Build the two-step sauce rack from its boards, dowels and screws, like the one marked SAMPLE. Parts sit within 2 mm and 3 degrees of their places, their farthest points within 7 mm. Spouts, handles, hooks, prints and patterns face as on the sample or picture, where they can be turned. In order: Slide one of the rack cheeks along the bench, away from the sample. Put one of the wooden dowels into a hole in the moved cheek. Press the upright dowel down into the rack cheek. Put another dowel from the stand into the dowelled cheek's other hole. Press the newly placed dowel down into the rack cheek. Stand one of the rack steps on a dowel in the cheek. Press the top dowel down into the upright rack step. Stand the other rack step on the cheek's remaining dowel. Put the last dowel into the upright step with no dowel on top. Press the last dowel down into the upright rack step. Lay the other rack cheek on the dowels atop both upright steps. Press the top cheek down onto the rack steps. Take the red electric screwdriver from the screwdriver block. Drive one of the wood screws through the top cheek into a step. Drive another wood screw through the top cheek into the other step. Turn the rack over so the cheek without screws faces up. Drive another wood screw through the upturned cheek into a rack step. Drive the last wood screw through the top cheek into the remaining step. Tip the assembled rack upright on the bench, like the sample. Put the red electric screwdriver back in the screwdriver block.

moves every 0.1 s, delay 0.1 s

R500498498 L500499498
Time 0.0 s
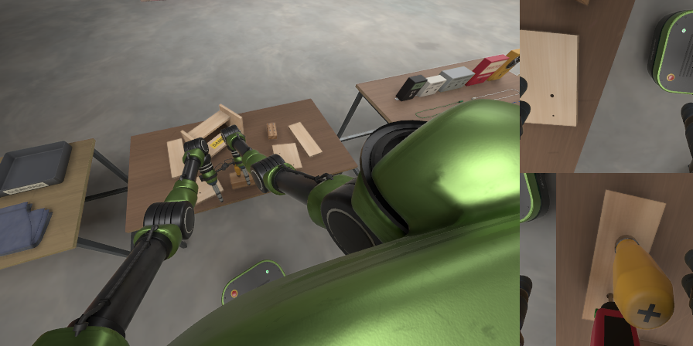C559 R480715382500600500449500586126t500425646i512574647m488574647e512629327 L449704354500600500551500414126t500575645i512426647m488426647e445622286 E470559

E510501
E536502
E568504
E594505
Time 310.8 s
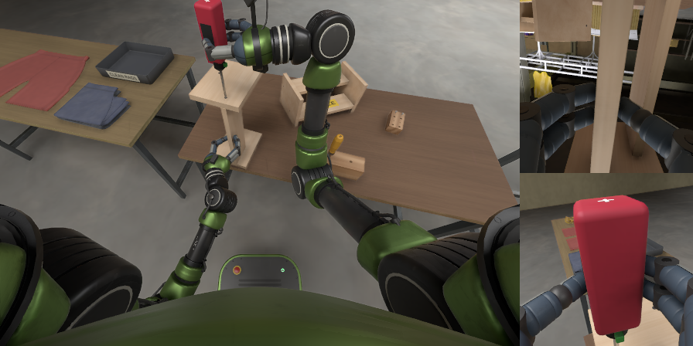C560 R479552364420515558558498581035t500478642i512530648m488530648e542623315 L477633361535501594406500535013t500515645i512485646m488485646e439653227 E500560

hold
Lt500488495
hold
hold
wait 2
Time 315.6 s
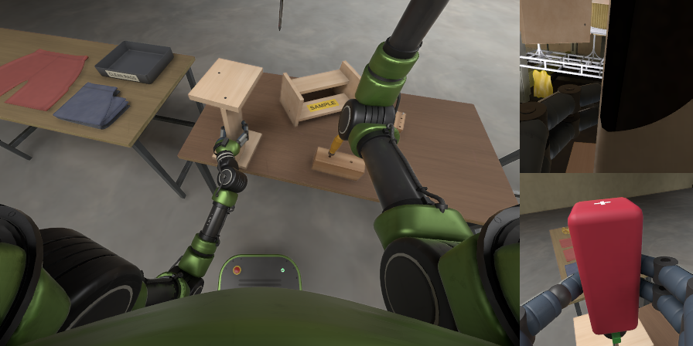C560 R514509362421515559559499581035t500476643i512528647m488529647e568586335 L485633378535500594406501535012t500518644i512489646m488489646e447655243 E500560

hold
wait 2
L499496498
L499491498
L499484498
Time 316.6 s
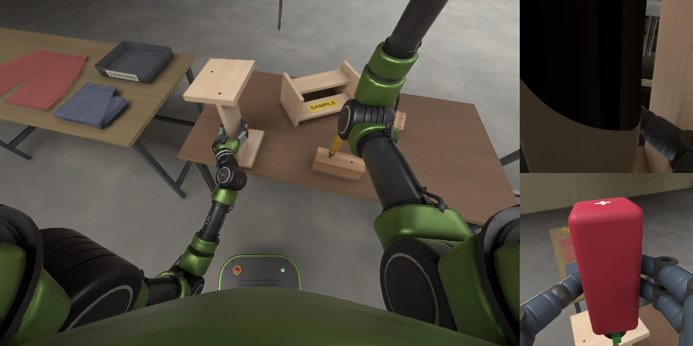C560 R514509362421515559559499581035t500477643i512529647m488529647e568585335 L484626377535500594406502535012t500517643i512486647m488490646e448655244 E500560

L501476498t500470484i500532482m500525486
L500484498502500502500
hold
hold
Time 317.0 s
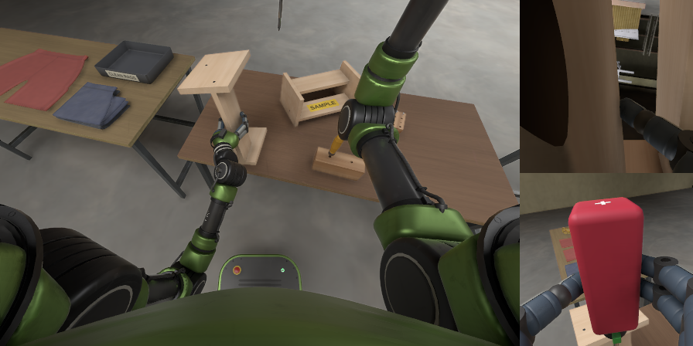C560 R514509362421515559559499581035t500477643i512529647m488529647e568586335 L484621377535500594406501535012t500517643i512486647m488491646e449655246 E500560

L500495498502500502500
hold
hold
hold
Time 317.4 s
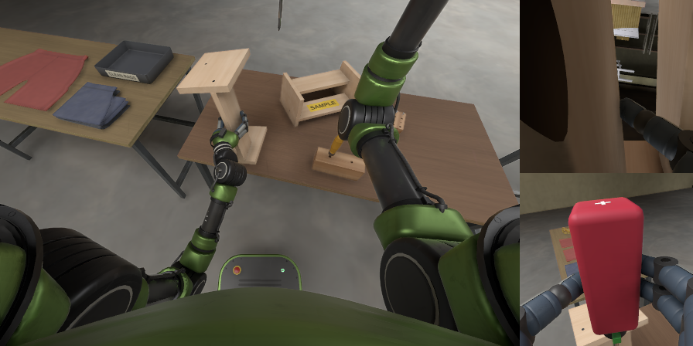C560 R514509362421515559559499581035t500477643i512529647m488529647e568586335 L484621377535500594406501535012t500517643i512486647m488491646e449655246 E500560

hold
L500494499501500500500
L500491499500500497500
L500484499498500493500
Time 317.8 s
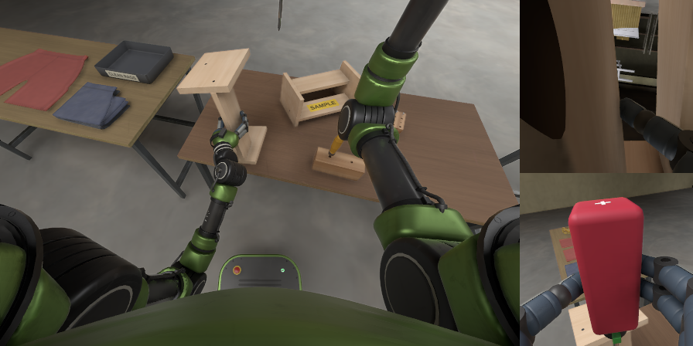C560 R514509362421515559559499581035t500477643i512529647m488529647e568586335 L485621377535500594406502535012t500517643i512486647m488491646e449655246 E500560

L500478499496500488500i500533481
R500498497 L500473499494500483500
L501472499493500480500
L501473499493500478500
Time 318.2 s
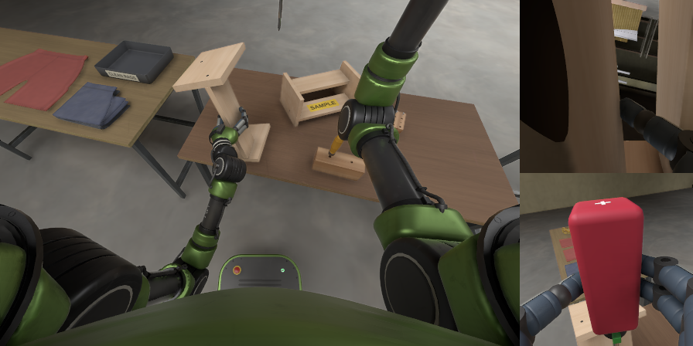C560 R514509362421515559559499581035t500477643i512529647m488529647e568586335 L484614377534500594408520534012t500517643i512486646m488491646e451655251 E500560

L501475499492500477500
L501479499492500477500
L501483500492500477500
L500488500492501477500
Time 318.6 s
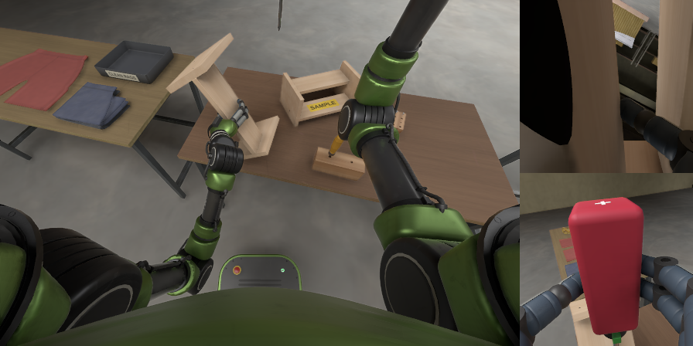C560 R514509362421515559559499581035t500477643i512529647m488529647e568585335 L485609378534500594417546530012t500517643i512487646m488491646e454654258 E500560

L500491500492501477500
L500494499492500476500
L500495499492500476500
L501495499492500476500
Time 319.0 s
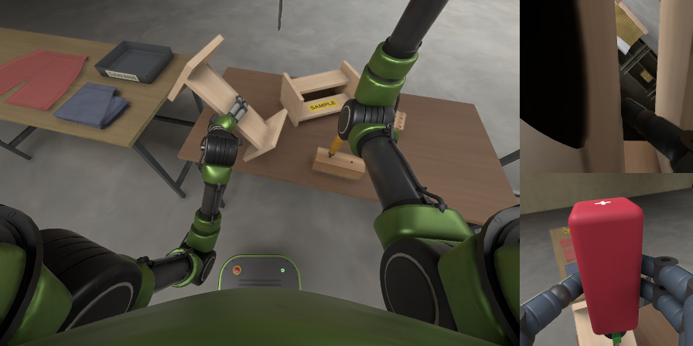C560 R514509362421515559559499581035t500477643i512529647m488529647e568585335 L485607378534500594430567526012t500518643i512488646m488491646e455653262 E500560

L501496499492500477500
L501496499492500477500
Rt500534481i500470490m500469490 L500496499492500477500
L500496499492501476500
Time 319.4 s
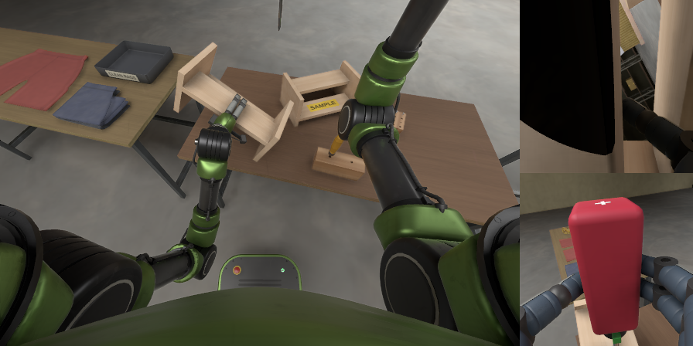C560 R514509362421515559559499581035t500477643i512529647m488529647e568585335 L485607378534500594453587517012t500519644i512489646m488492646e455653265 E500560

L500496500492501476500
L500496500491500476500i500529483m500522487
Ri500468488m500467488 L500496500491500476500
L500496499491500476500
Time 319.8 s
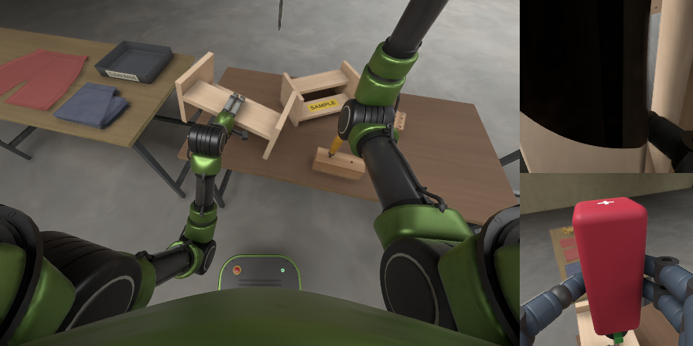C560 R514509362421515559559499581035t500478642i512530648m488530648e568585335 L485607379534500594478597508012t500520644i512490646m488492645e455652268 E500560

L500497499492500476500
L500497499492500476500
L500496499492500475500
L500496500492501475500
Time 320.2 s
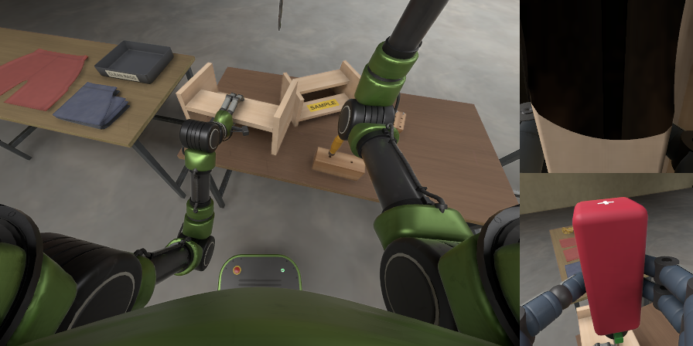C560 R514509362420515559559499581035t500478642i512530648m488530648e568585335 L485607379534501594500600499012t500520644i512491645m488492645e453652269 E500560

L500496500491501475500
L500496500491500475500
L500496499491500475500
L500496499492500475500
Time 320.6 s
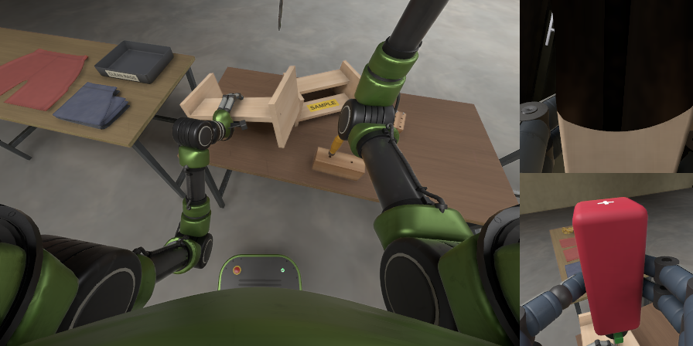C560 R514509362420515559559499581035t500478642i512530648m488530648e568585334 L485607380535501594530595488012t500520644i512491645m488492645e452652270 E500560

L500496499492500475500
L500496499492500475500i500526484
L500496499491500474500
L500496499491501474500
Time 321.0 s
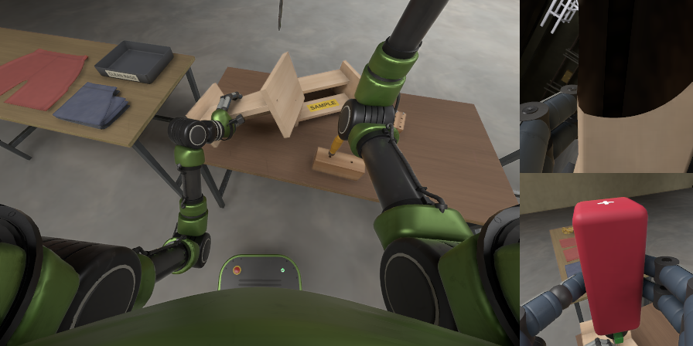C560 R514509362420515559559499581035t500478642i512530648m488530648e568585335 L485607380535501594553582480012t500520644i512492645m488492645e451652269 E500560

L500497500491500474500
L500497500491500474500
L500498499492500474500
L500500499492500474500
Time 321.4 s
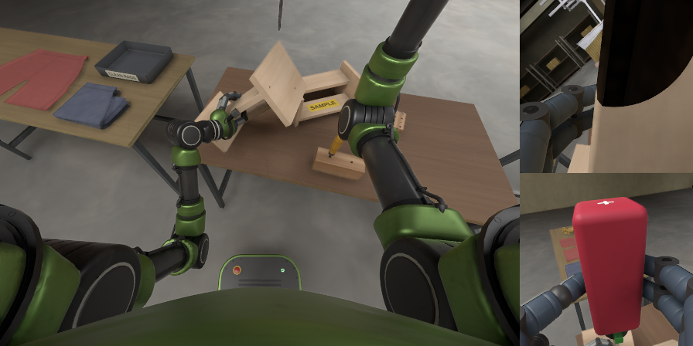C560 R514509362420515559559499581035t500478642i512530648m488530648e568585334 L485607381535501594571565473012t500520644i512492645m488491645e449652268 E500560

L500503499491500474500
L500507499491500474500
L500510499491500474500i500524485m500525486
L500516499491500474500
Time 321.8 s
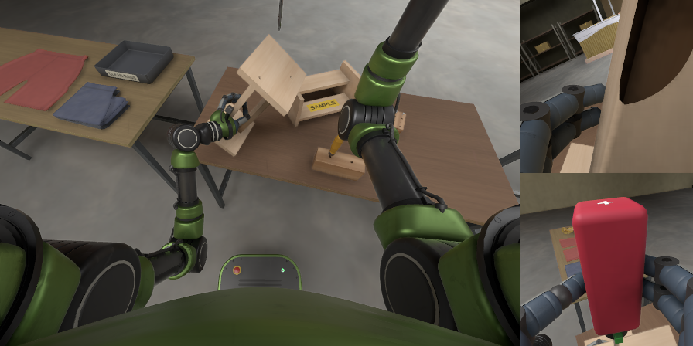C560 R514509362420515559559499581035t500478642i512530648m488530648e568585335 L485610381535501594586538467012t500520644i512492645m488490646e449653264 E500560

L500519500492500474500
L500521500492500476500
L500521499493500478500
L500516499494500483500
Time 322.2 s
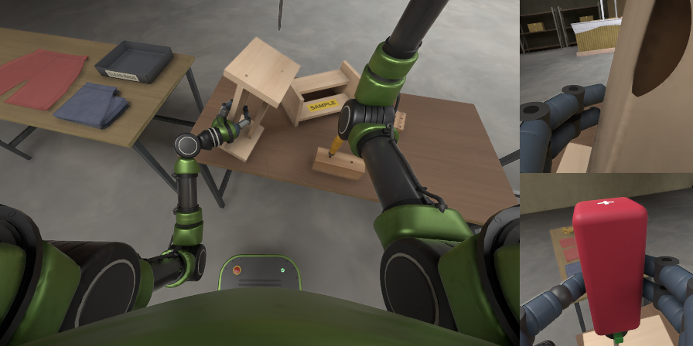C560 R514509362420515559559499581035t500478642i512530648m488530648e568585335 L486617382535501594593513465012t500520644i512492645m488490646e448654258 E500560

L500511499496500487500
L499504498498500491500
L500501498
L500498498499500496500
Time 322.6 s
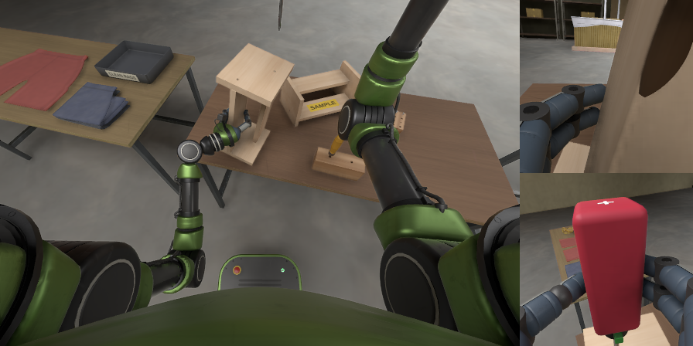C560 R514509362420515559559499581035t500478642i512530648m488530648e568585335 L486621382535501594594502465012t500519644i512492645m488489646e448655256 E500560

hold
L500496498499500497500
L500496498500500497500m500528485
hold
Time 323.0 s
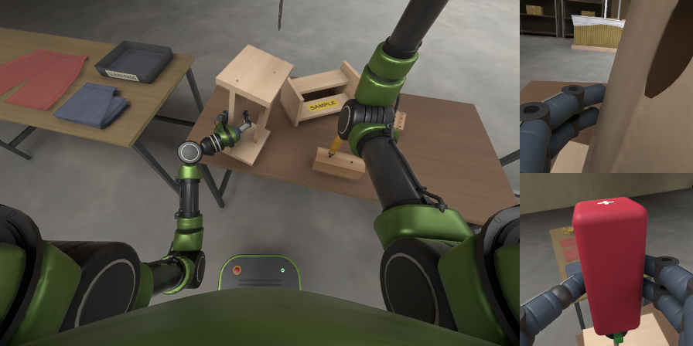C560 R514509362420515559559499581035t500478642i512530648m488530648e568585335 L486621382535501594594500465012t500519644i512492645m488489646e448655256 E500560

hold
hold
hold
L501497499
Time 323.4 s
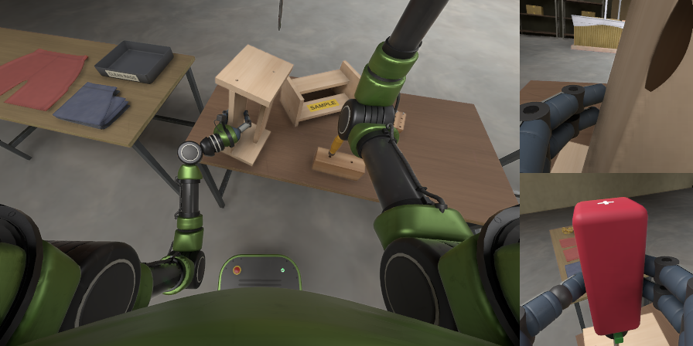C560 R514509362421515559559499581035t500478642i512530648m488530648e568585335 L486621382535501594594500465012t500519644i512492645m488489646e448655256 E500560

L503499499
L508502500
L511505501
L514507501
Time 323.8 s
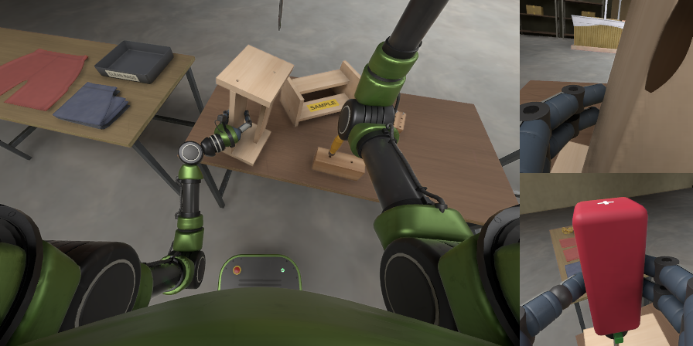C560 R514509362421515559559499581035t500478642i512530648m488530648e568585335 L487622382535501594594500465012t500519644i512492645m488489646e449655256 E500560

L515508502500500498500
L513509501
L509509500
L502508499
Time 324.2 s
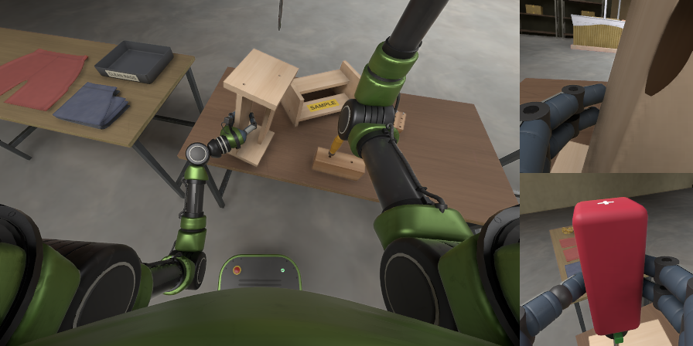C560 R514509362421515559559499581035t500478642i512530648m488530648e568585335 L491626383535501594594500465012t500519644i512492645m488489646e449655255 E500560

L497507498
L493507497
L491508497
L489508497
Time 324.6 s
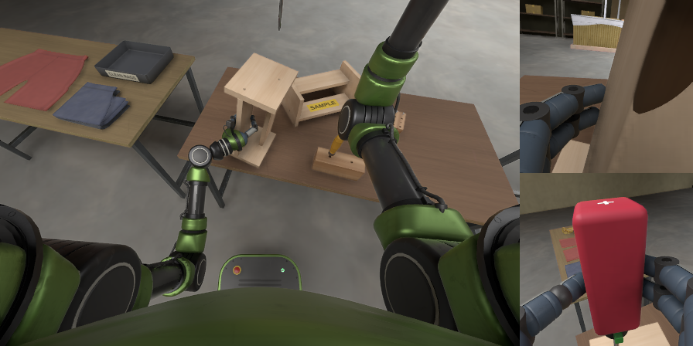C560 R514509362420515559559499581035t500478642i512530648m488530648e568586335 L491629383535500594594500465012t500519644i512492645m488489646e449655254 E500560

L488508497
L489508496
L491508496
L493507496
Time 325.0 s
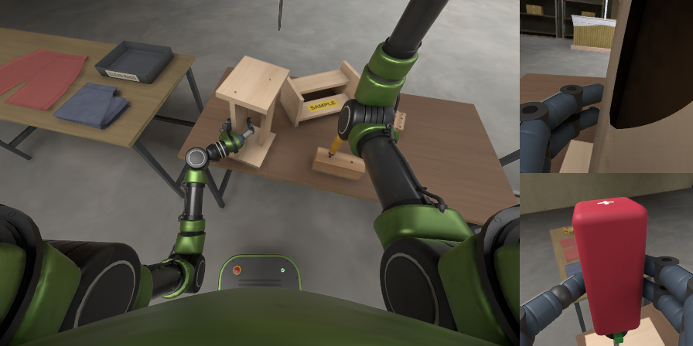C560 R514509362420515559559499581035t500478642i512530648m488530648e568586335 L487632383535500594594499465012t500519644i512491645m488490646e448655253 E500560

L496505496
hold
hold
hold
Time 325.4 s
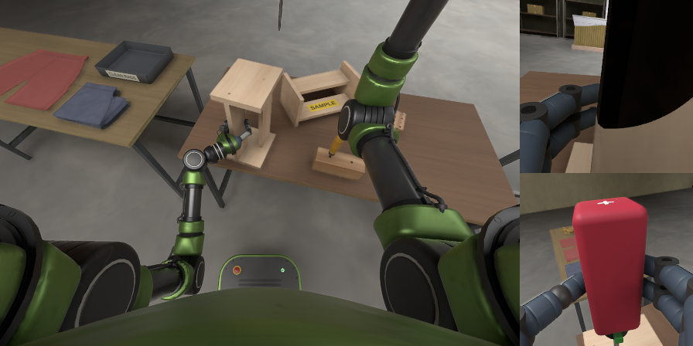C560 R514509362421515559559499581035t500478642i512530648m488530648e568586335 L485633383535499594594498465012t500518644i512490645m488490646e448655253 E500560

R505501499500502500500
R510505502500503500500
R521513507500506500500
R533520511500509500500 L501501497
R544528516500513500500
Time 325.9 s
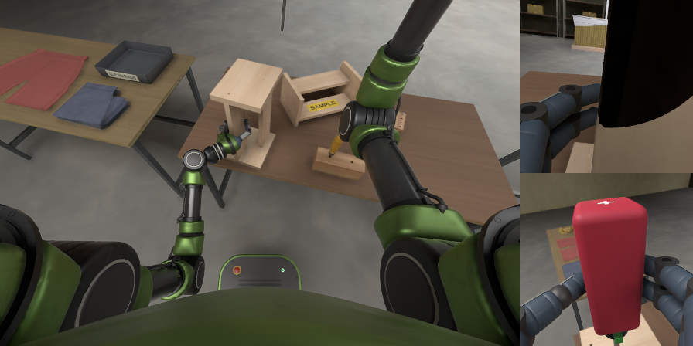C560 R517511364423515562562499578035t500478642i512530648m488530648e572589333 L485633383535499594594498465012t500518644i512490645m488490646e448655253 E500560

R552533519500515500500
R555536521500516500500
R557537522500517500500
R557537522500517500500
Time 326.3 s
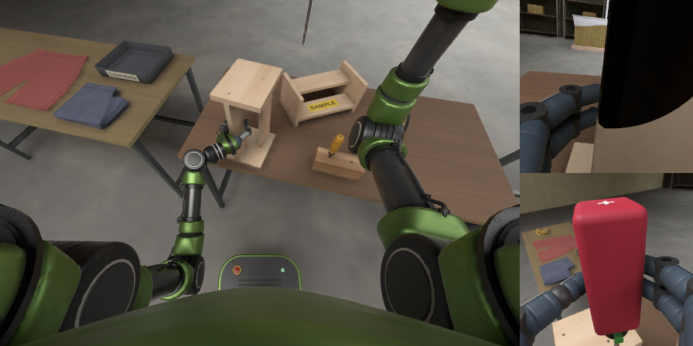C560 R533522371433515573574499567035t500478642i512530648m488530648e581599327 L485633383535500594594498465012t500518644i512490645m488490646e448655253 E500560

R558538522500517499500
R558538522500517499500
R558538522500517499500
R557538522500517500500
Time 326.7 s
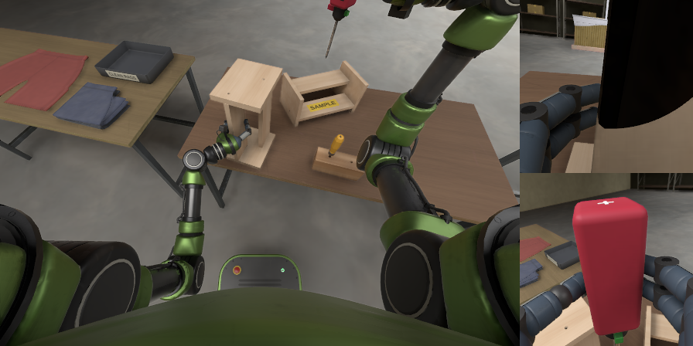C560 R554536379450515585586498551035t500478642i512530648m488530648e589610319 L485633383535500594594498465012t500518644i512490645m488490646e448655253 E500560

R557538522500517500500
R557538522500518500500
R557538522500518500500
R557537522500517500500
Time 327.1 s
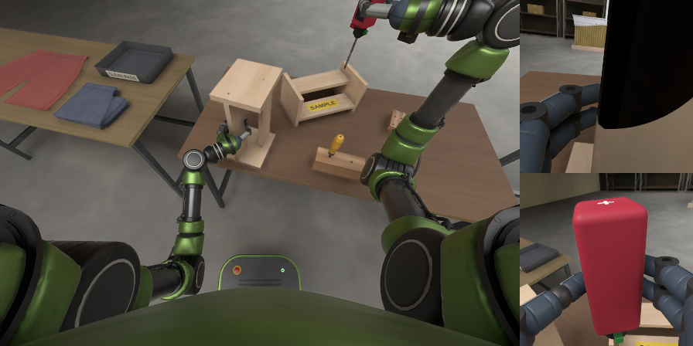C560 R570547386464515592593499536035t500478642i512530648m488530648e592618311 L485633383535500594594498465012t500518644i512490645m488490646e448655253 E500560

R557537523500517500500
R557537523500517500500
R556538523500517499500
R557538523500518499500
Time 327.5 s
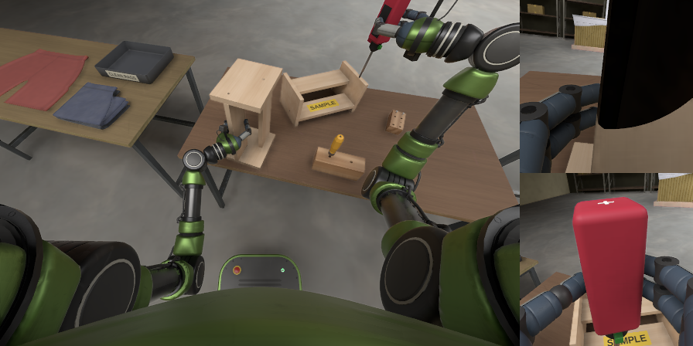C560 R588559394481515597598499519035t500478642i512530648m488530648e594625304 L485633383535500594594498465012t500518644i512490645m488490646e448655253 E500560

R556538523500518499500
R557538523500518500500
R557537523500517500500
R557538523500517500500
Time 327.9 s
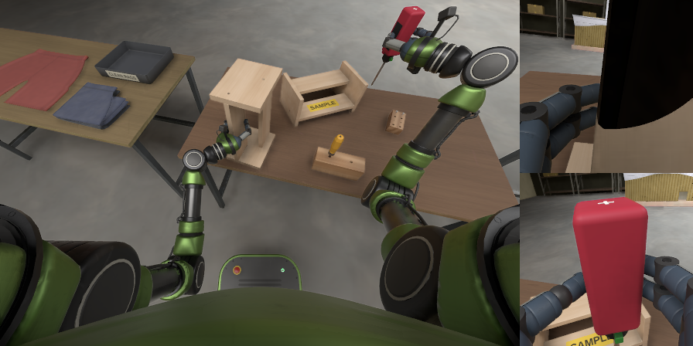C560 R607571402500515599600499500035t500478642i512530648m488530648e594628300 L485633383535500594594498465012t500518644i512490645m488490646e448655253 E500560

R556537523500517500500
R556537523500518500500
R556537523500518500500
R556537524500518500500
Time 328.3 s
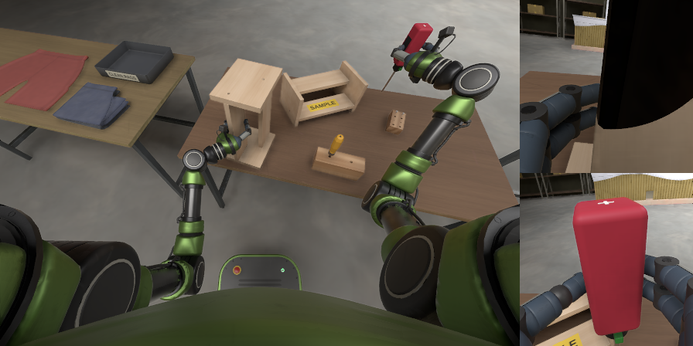C560 R625584410518516597598499482035t500478642i512530648m488530648e595630298 L485633383535500594594498465012t500518644i512490645m488490646e448655253 E500560

R556537524500517500500
R556537524500517499500
R556537524500517499500
R557536524500518499500 Lt500469484m500528484
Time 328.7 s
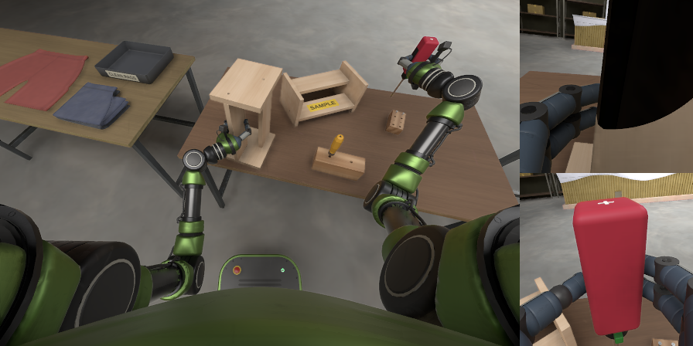C560 R644596418535516592593499464035t500478642i512530648m488530648e597628299 L485633383535500594594498465012t500518644i512490645m488490646e448655253 E500560

R556535524500517500500
R552533522500516500500
R546529519500515500500
R535522514500512500500
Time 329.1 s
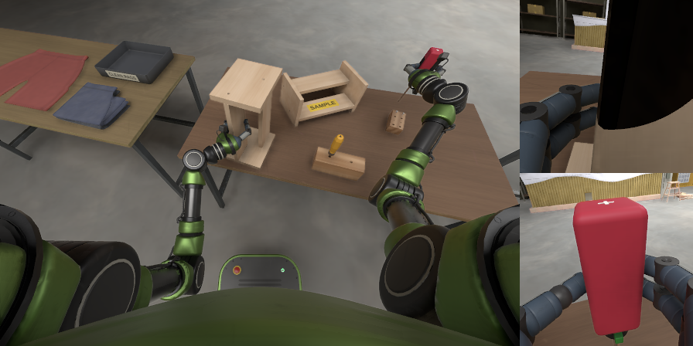C560 R661608426551516584586498448035t500478642i512530648m488530648e600622302 L485633383535500594594498465012t500518644i512490645m488490646e448655253 E500560

R524514510501508500500
R513505505501505500500
hold
R501498500500501500500
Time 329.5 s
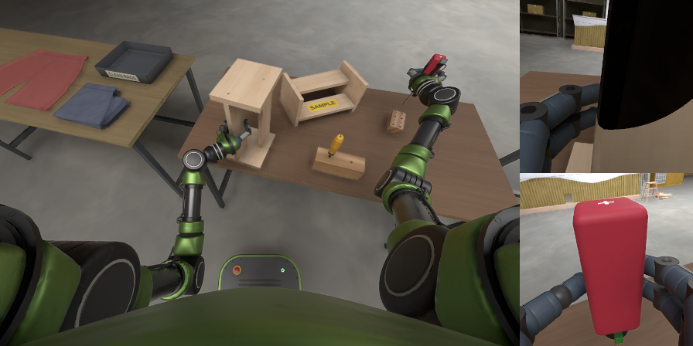C560 R670614429559515579581498441035t500478642i512530648m488530648e602619305 L485633383535500594594498465012t500518644i512490645m488490646e448655252 E500560

hold
hold
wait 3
R499496499
R499495499
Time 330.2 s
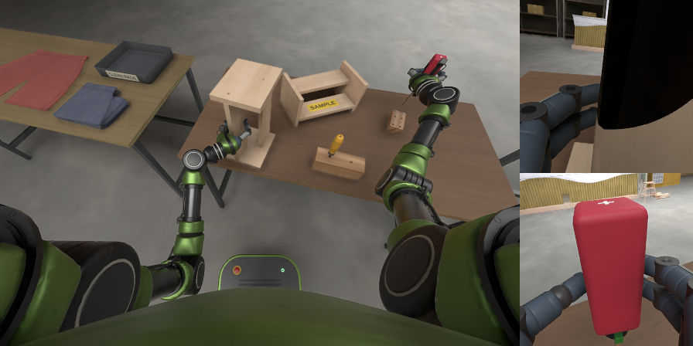C560 R670614430559516579580498440035t500478642i512530648m488530648e602619305 L485633383535500594594498465012t500518644i512490645m488490646e448655253 E500560

hold
hold
hold
R499502498
R499507498
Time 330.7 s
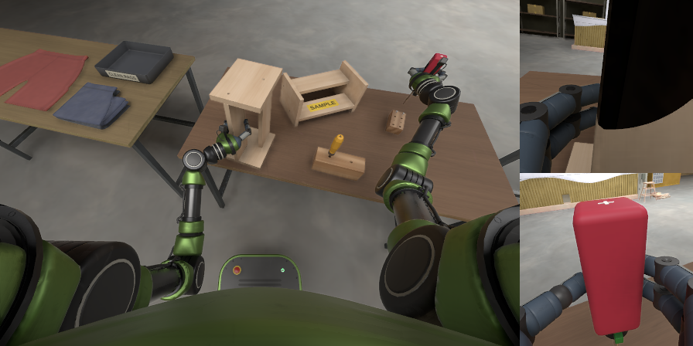C560 R670613430559516579580498440035t500478642i512530648m488530648e602618305 L485633383535500594594498465012t500518644i512490645m488490646e448655253 E500560

R499515498
R499520498501500500500
R499520499
R499516499
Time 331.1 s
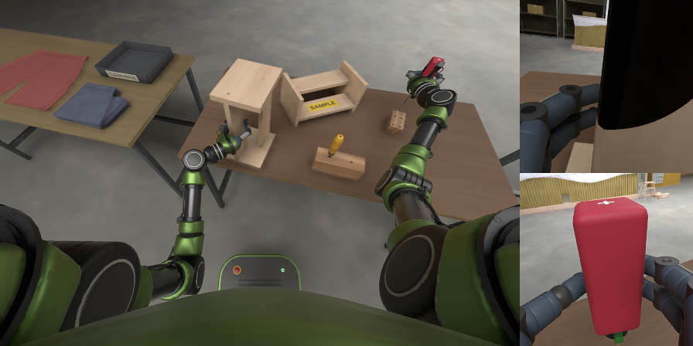C560 R670618430559516579580499440035t500478642i512530648m488530648e601619305 L485633383535500594594498465012t500518644i512490645m488490646e448655253 E500560

R499510498
hold
hold
hold
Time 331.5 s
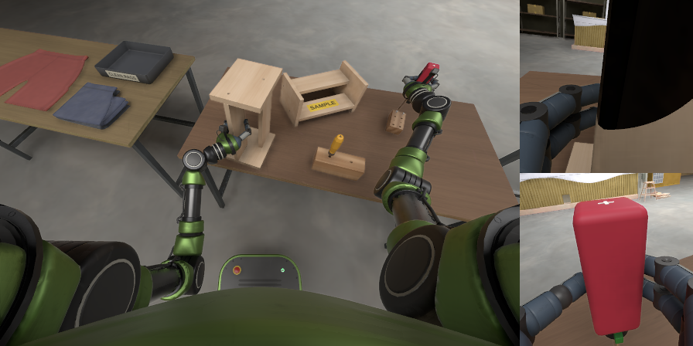C560 R670622430559515579580499440035t500478642i512530648m488530648e601620304 L485633383535500594594498465012t500518644i512490645m488490646e448655253 E500560

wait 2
R499497499500500499500
R498498499
R498499499
R498500499
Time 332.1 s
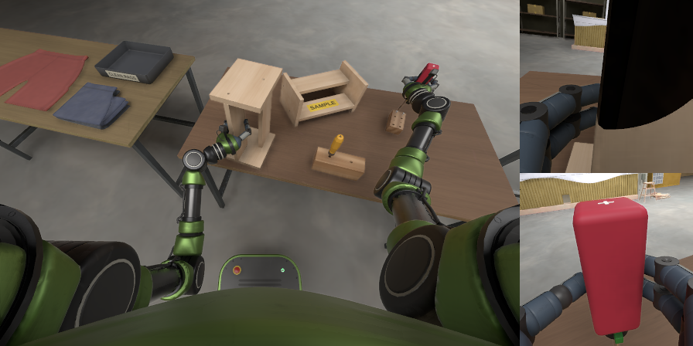C560 R670623430559515579580498440035t500478642i512530648m488530648e601620304 L485633383535500594594498465012t500518644i512490645m488490646e448655253 E500560

R499502499
R499503499500499500500
R499504498
R499505498
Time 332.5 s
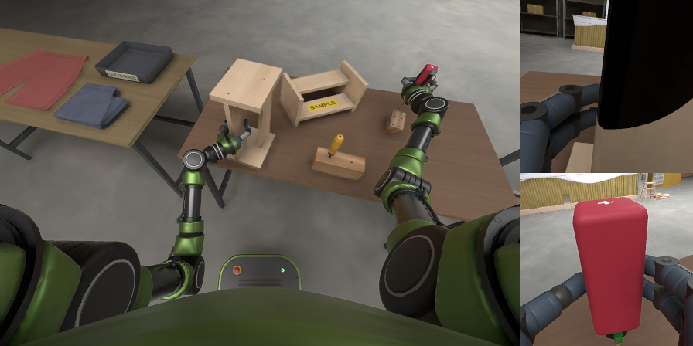C560 R670624430559515580581498441035t500478642i512530648m488530648e601619305 L485633383535500594594498465012t500519644i512490645m488490646e448655253 E500560

R499507497499500500500
R499509498498500501500
R499511498
R499513498
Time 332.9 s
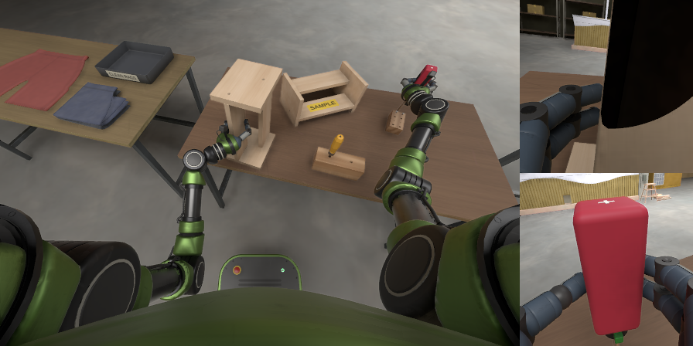C560 R670625430559515580581498441035t500478642i512530648m488530648e602619305 L485633383535499594594498465012t500519644i512490645m488490646e448655253 E500560

hold
hold
hold
R499509499
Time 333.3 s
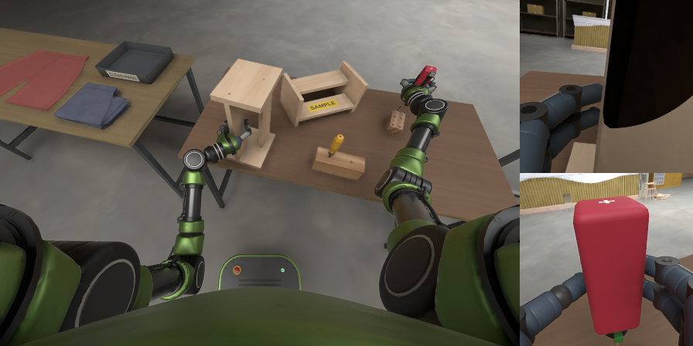C560 R670625431559515580581498441034t500478641i512530648m488530648e602619305 L485633383535499594594498465012t500519644i512491645m488490646e449655254 E500560

R499506499499500501500t500530487i500466487m500466486
R499500499
R500494499500500500500
R500488499
